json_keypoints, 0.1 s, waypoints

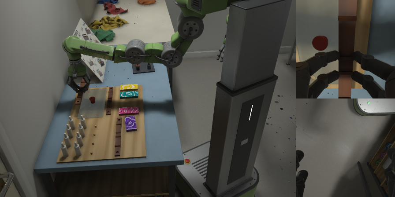R 337 -310 23, 0 0 -100, 0 100 0, 126, tips 18 -74 147, 18 74 147, -18 74 147, -18 -74 147. L 376 674 90, 0 1 -100, 43 90 1, 19, tips 18 18 146, 18 -17 146, -18 -18 146, -18 18 145. Base. Camera -884 898 887, 73 -36 -58, -47 -88 -5
{"right": {"points": [337.7, -309.7, 142.7, 337.4, -382.9, 22.8, 337.4, -236.8, 22.6], "thumb": [18.4, -73.8, 146.7], "index": [18.4, 73.6, 146.7], "middle": [-18.4, 73.6, 146.7], "ring": [-18.4, -73.6, 146.7]}, "left": {"points": [375.9, 673.2, 209.9, 384.8, 692.2, 90.2, 368.1, 656.7, 89.7], "thumb": [18.4, 17.8, 145.7], "index": [18.4, -17.4, 145.8], "middle": [-18.4, -17.5, 145.7], "ring": [-18.4, 17.6, 145.4]}, "base": [0.0, 0.0, 0.000]}

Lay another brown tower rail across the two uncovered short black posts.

{"right": {"points": [337.6, -310.3, 142.4, 337.5, -383.2, 22.4, 337.5, -237.1, 22.5]}, "left": {"points": [413.7, 552.7, 219.9, 419.3, 564.2, 100.0, 408.5, 541.4, 99.9], "thumb": [18.3, 10.7, 143.4], "index": [18.4, -6.7, 142.2], "middle": [-18.4, -7.2, 142.4], "ring": [-18.4, 7.5, 142.2]}, "base": [-0.5, 0.0, 0.000]}
